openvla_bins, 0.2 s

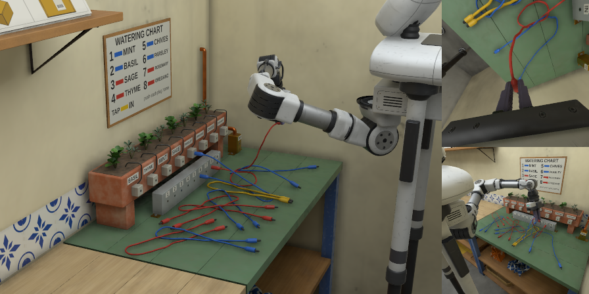R 211 -96 2384, 22 81 54, -75 -21 63, 12. Base. Camera 928, 1 -95 -33

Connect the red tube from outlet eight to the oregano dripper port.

102 125 130 128 70 108 0 128 128 128
